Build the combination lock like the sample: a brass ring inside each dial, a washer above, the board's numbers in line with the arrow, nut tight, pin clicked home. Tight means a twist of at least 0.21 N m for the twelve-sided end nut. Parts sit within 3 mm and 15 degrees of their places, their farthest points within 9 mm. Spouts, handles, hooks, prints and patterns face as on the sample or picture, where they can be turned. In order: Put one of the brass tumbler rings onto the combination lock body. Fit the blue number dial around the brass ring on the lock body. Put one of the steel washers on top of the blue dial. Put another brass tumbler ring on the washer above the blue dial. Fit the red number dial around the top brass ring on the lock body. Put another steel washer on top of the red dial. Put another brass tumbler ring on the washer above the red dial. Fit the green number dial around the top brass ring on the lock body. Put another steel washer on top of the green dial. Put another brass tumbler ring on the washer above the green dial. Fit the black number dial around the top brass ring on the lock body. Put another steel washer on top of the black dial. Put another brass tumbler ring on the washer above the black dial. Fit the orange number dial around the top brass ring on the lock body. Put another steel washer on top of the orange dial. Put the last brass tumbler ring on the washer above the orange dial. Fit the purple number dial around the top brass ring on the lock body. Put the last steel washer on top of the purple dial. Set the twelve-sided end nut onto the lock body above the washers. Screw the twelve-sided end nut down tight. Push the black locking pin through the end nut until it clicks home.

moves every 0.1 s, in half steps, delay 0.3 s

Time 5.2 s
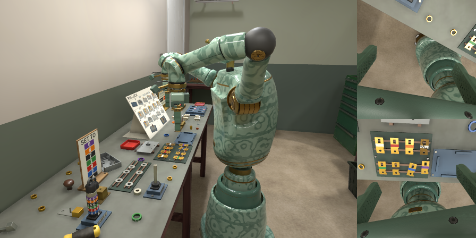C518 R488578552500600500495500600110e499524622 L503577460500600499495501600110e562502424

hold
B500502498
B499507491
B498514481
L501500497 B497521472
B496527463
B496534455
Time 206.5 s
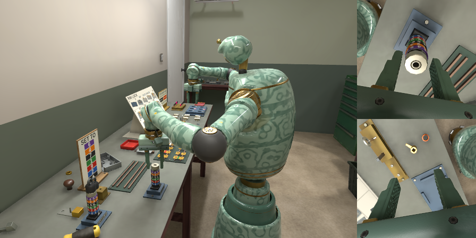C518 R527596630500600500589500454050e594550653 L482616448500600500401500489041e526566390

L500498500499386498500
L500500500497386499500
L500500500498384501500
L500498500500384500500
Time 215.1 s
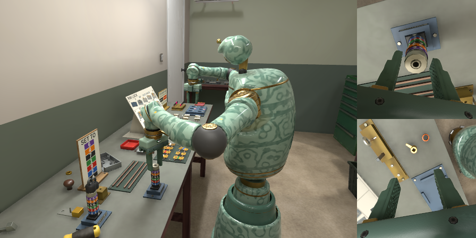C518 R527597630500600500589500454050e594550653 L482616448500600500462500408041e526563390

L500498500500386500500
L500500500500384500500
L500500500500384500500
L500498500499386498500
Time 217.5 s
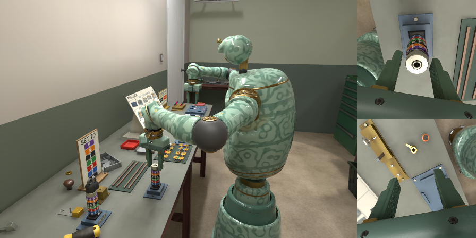C518 R527597630500600500589500454050e594550653 L482616448500600500411500545041e526559390

L502500499500500500460
hold
hold
hold
L500500500500508500500
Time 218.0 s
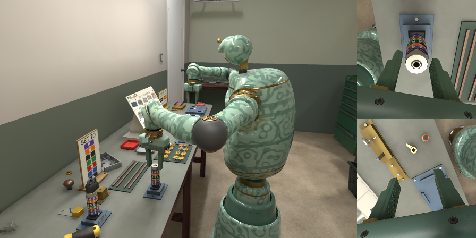C518 R527597630500600500589500453050e594550653 L482616448500600500411500545030e526559390

L500500500500546500500
L500500500500588500500
L502500499501610502500
L502500499501614502500
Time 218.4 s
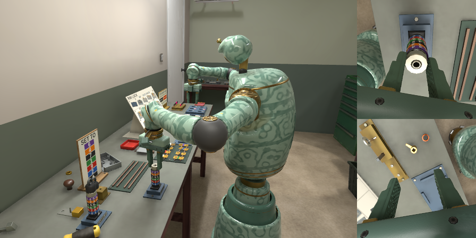C518 R527597630500600500589500454050e594550653 L482616448500600500422500563030e525559390

L502500499501616502500
L500500500500616500500
L500500500502614499500
L500500500502614499500e498496501
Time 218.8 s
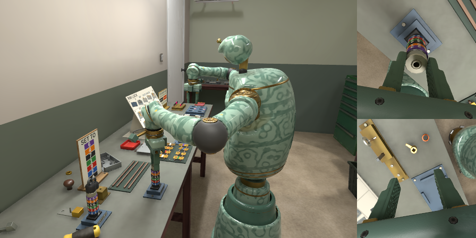C518 R527597630500600500589500454050e594550653 L482616448500600500493500600030e526560390

L502500499503614501500
L503500501503616501500
L503502501501616502500
L503502501500616500500
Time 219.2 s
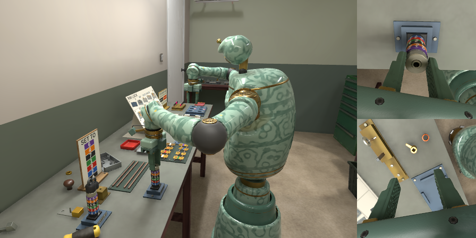C518 R527597630500600499589499454050e594550653 L482616447500600500568500574030e525560390

L502502499502614499500
L502502499502614499500
L502502499502614499500
L502502499500614500500
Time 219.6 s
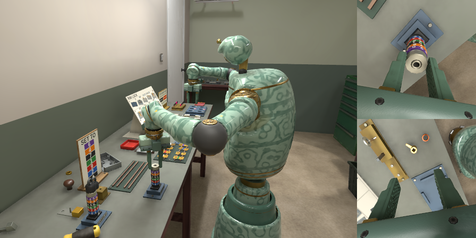C518 R527597630500600499589500453050e594550653 L482616448499600500599501510030e525561390

L502502499500614500500
L502502499500616500500
L502502499500616500500
L502502499500614500500
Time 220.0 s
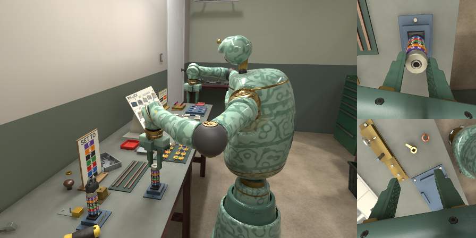C518 R527597630500600499589499453050e594550653 L482616448499600500568500427030e526562390

L501502497500614500500
L499502498502616499500
L499502498502616499500e500498500
L502502499500614500500
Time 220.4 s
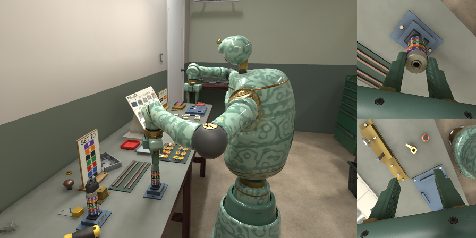C518 R527597630500600499589499454050e594550653 L482616448499600500493500400030e526564390

L502502499500614500500
L500502500500614500500
L500502500502614499500
L502502499502608499500
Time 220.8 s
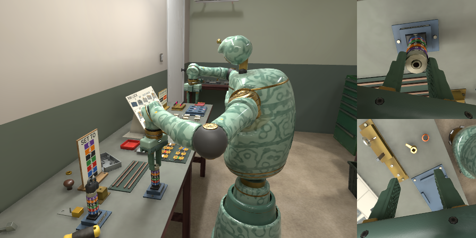C518 R527597630500600499589499454050e594550653 L482616448500600500422499437030e526564390

L502502499502570499500
L502502499502528499500
hold
hold
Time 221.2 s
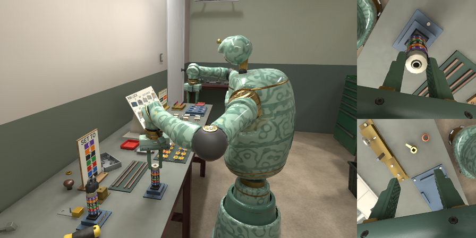C518 R527597630500600500589499454050e594550653 L482616448499600500400499492030e526565390

L502502499499500498511
hold
L500500500
hold
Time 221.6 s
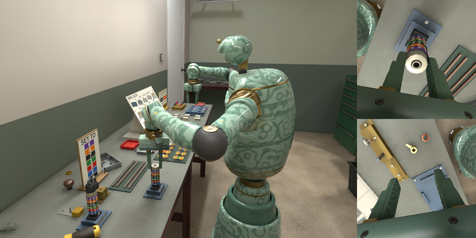C518 R527597630500600500589500453050e594550653 L482616448500600500400500495041e526565390

L500498500500492500500
L500498500500454500500
L500498500500412500500
L502498499500390500500
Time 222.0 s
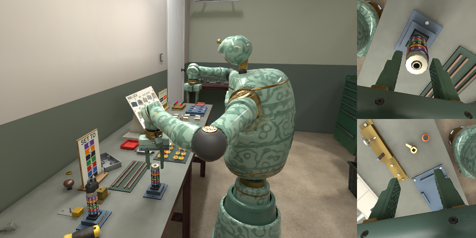C518 R527597630500600500589500454050e594550653 L482617448500600500401500489041e526565390

L502498499500386500500
L500498500500384500500
L500500500497384499500
L500500500497386499500
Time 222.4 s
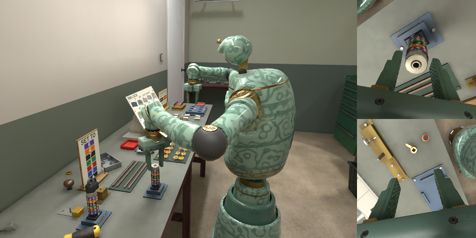C518 R527597630500600500589500454050e594550653 L482616448500600500429500430041e526564390

L500500500500386500500
L502498499500386500500
L502498499499384498500
L500498500499384498500
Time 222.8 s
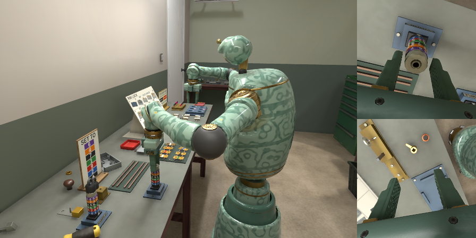C518 R527597630500600500589499454050e594550653 L482616448500600500513500401041e526564390

L500500500498386501500e498488501
L500500500498386501500
L502498499500386500500
L502500499499386498500
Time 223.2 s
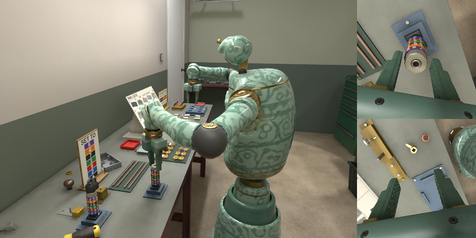C518 R527596630500600500589500454050e594550653 L482616448500600500582500442041e526562390

L500500500499386498500
L501500502499384498500
L502498499500384500500
L502498499500384500500
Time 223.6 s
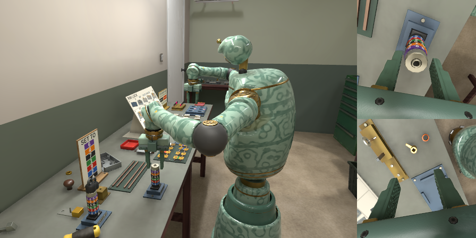C518 R527597630500600500589499454050e594550653 L482616448500600500598500520041e525561390

L500498500500386500500
L500500500499386498500
L500500500499386498500
L502500499500386500500
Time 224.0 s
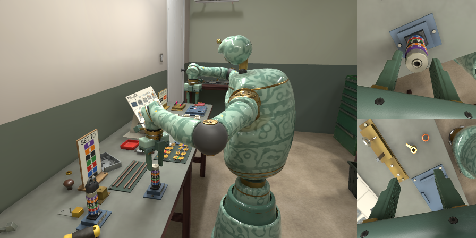C518 R527597630500600500589500454050e594550653 L482616448500600500551500586041e526561390

L502498499500384500500
L502498499499384498500
L500500500499386498500e498490501
L501500502500386500500
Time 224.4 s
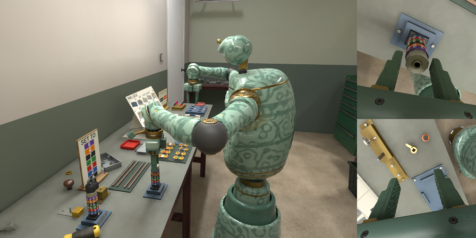C518 R527596630500600500589500454050e594550653 L482616447500600500472500596041e526560389

L500498500500392500500
L502498499500430500500
hold
L500500500500496500500
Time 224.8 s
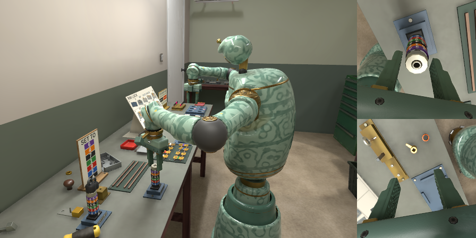C518 R527597630500600500589500453050e594550653 L482616447500600500413500549041e526559390

hold
L500500500500500500460
hold
hold
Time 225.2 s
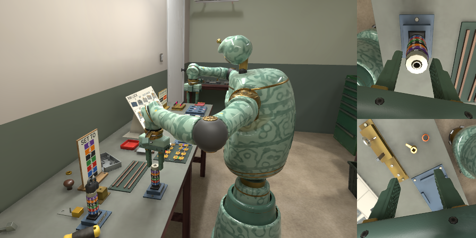C518 R527597630500600500589500454050e594550653 L482616447500600500410500545041e526558390

hold
L502500499500508500500
L502500499500546500500
L502500499500588500500
L502500499500610500500
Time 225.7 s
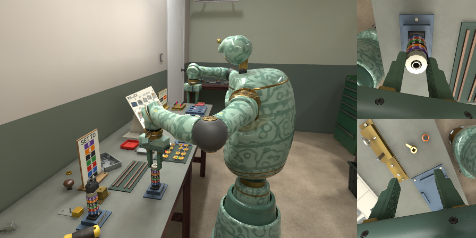C518 R527597630500600500589500454050e594550653 L482616447500600500411500545030e525559390

L502500499500614500500
L502500499500614500500
L502500499500616500500
L502500499502616499500
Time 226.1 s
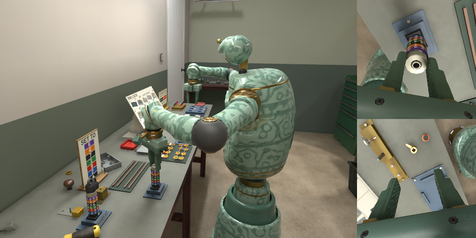C518 R527597630500600500589499453050e594550653 L482616448500600500462500592030e525560390

L502500499502614499500
L502500499500614500500e500500500
L503500501500614500500
L502500499500614500500
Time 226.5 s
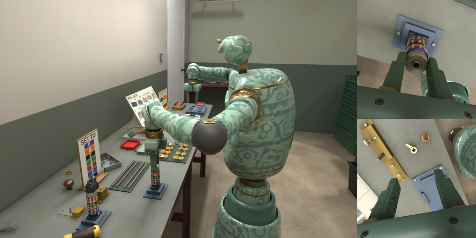C518 R527597630500600500589499454050e594550653 L482616447500600500542500591030e526561390

L502500499502616499500
L502500499502616499500
L502500499500614500500
L503502501500614500500
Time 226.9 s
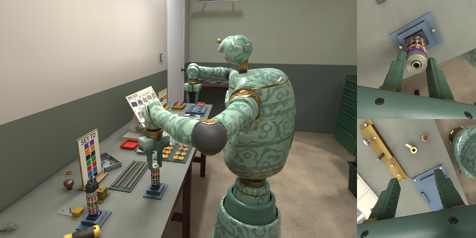C518 R527597630500600500589499453050e594550653 L482616448500600500591501541030e526561390

L502502499500616500500
L502500499502616499500
L501500497502614499500e500498500
L502500499500614500500
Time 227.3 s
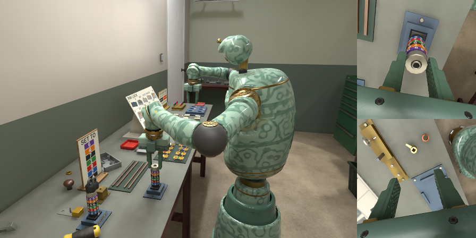C518 R527597630500600500589500454050e594550653 L482616448499600500587501452030e526563390

L500502500500614500500
L500502500500616500500
L502502499500616500500
L502502499501614502500
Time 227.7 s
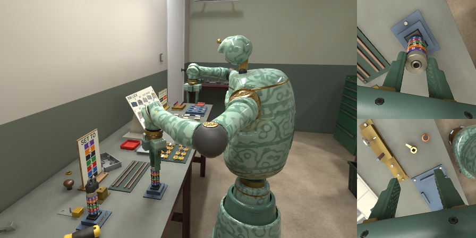C518 R527597630500600500589500454050e594550653 L482616448500600500524500403030e526563390

L500500500502614499500
L500500500502616499500
L500502500502616499500
L500502500502614499500
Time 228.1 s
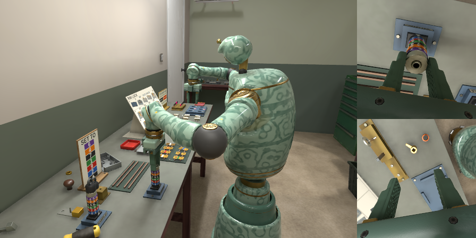C518 R527597630500600500589500454050e594550653 L482617448499600500454499411030e526564390

L500502500502606499500
L502502499502570499500
hold
hold
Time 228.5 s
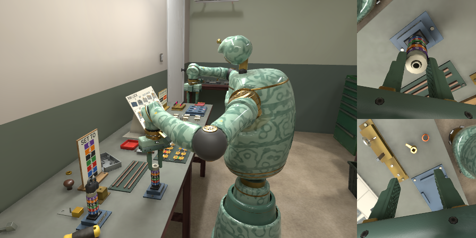C518 R527597630500600500589500454050e594550653 L482617447500600499404500472030e526566390

hold
L501502502502500499511
hold
hold
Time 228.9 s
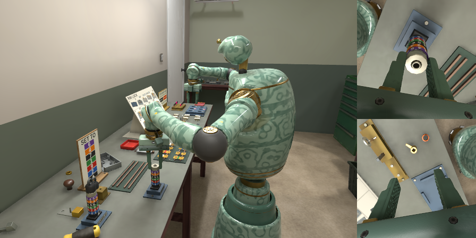C518 R527597630500600500589499453050e594550653 L482617447500600500400500493030e526566390

L502498499
L502498499499476498500
L500496500497432499500e497486499
L500498500498400501500
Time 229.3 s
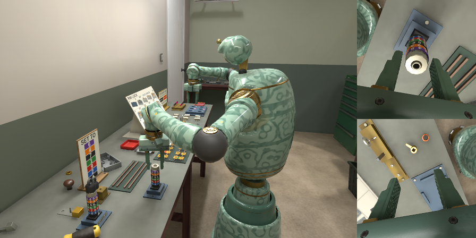C518 R527597630500600500589500454050e594550653 L482617448500600500400500492041e526566390

L500498500500390500500
L502500499500388500500
L502498499499386498500
L500498500499388498500
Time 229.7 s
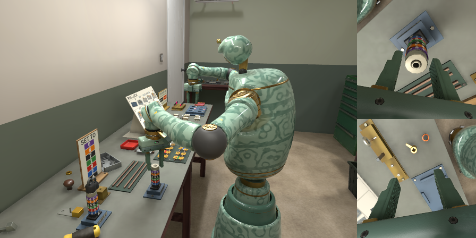C518 R527597630500600500589500454050e594550653 L482617448500600500428500431041e526564390

L500498500500388500500
L500500500498388501500
L502500499498388501500
L500498500499388498500
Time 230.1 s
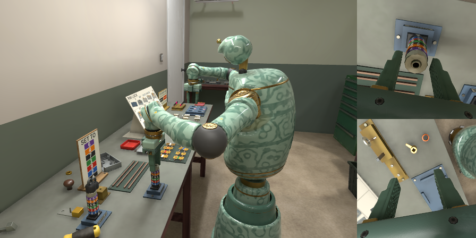C518 R527597630500600500589499454050e594550653 L482616448500600500490500400041e526563390

L502500499499386498500
L502500499499388498500
L500498500500388500500
L500498500500388500500
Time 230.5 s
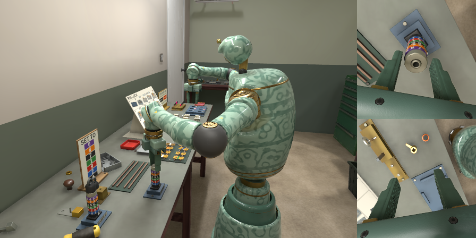C518 R527597630500600500589500454050e594550653 L482617448500600500573500431041e526563390

L500500500497388499500
L500500500499388498500
L502500499500388500500
L502498499500386500500
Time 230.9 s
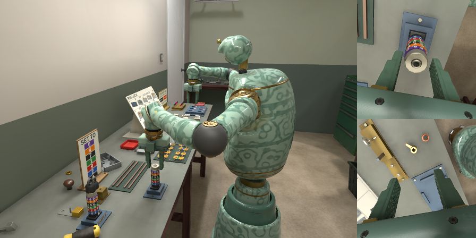C518 R527597630500600500589500454050e594550653 L482617448500600500600500494041e525562390

L503498501499388498500
L500500500499388498500e498488501
L500500500499388498500
L500498500500388500500
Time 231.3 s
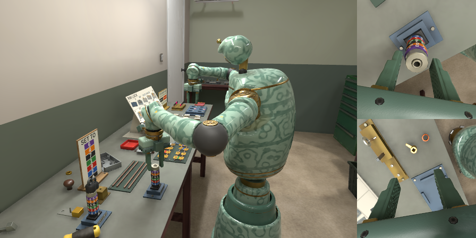C518 R527596630500600500589500454050e594550653 L482616448500600500573500568041e526561390

L502500499500388500500
L500498500498388501500
L500498500499388498500
L500500500499412498500
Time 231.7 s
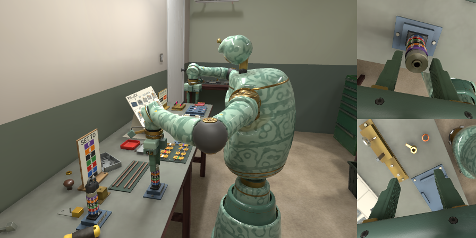C518 R527597630500600500589499453050e594550653 L482617447500600500491500600041e526560390

L502500499500454500500
hold
hold
hold
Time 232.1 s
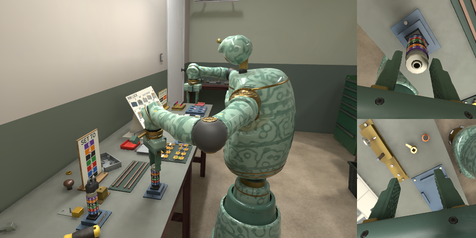C518 R527597630500600500589499454050e594550653 L482617448500600500444500583041e525559390

L500500500500500500460
hold
hold
hold
L500498500500524500500
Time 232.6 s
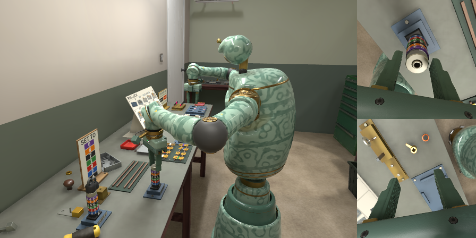C518 R527597630500600500589500454050e594550653 L482617448500600500444500583030e525559390

L500498500500568500500
L502500499501602502500
L502500499503614501500
L502500499503616501500
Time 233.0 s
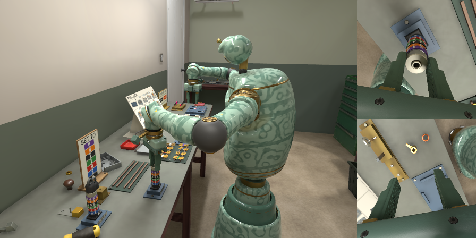C518 R527597630500600500589499454050e594550653 L482617448500600500455500589030e525559390

L500500500500616500500
L501500502500614500500
L500500500502614499500
L502500499503614501500e502498499
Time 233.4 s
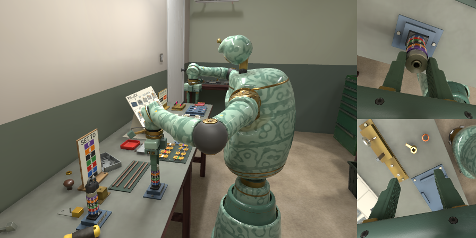C518 R527597630500600500589500454050e594550653 L482617447500600500543500590030e526561390

L502500499503614501500
L503500501500616500500
L503500501500616500500
L502500499502616499500
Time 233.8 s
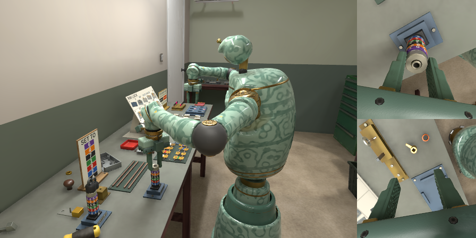C518 R527597630500600500589500454050e594550653 L482617447499600500592501540030e526561390

L502500499502614499500
L502500499502614499500
L502500499500616500500
L502500499500616500500
